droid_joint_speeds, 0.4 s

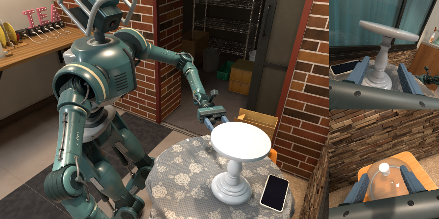R joints 39 63 -102 71 -33 -38 -32, 443 -550 630, 74 -36 -57, -45 -89 -1, 66. L joints 62 37 -89 100 -88 -11 -26, 523 -37 940, 50 -87 -4, -87 -50 1, 60. Torso joints 364. Base. Camera 542 -892 1562, -23 81 -54, 96 27 -1

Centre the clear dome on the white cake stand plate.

[-0.05, -0.36, 0.07, -0.70, -0.22, 0.30, 0.29, 0.40, 0.00, 0.00, 0.00, 0.00, 0.00, 0.00, 0.00, 0.45, 0.000, 0.000, 0.000, 0.000]
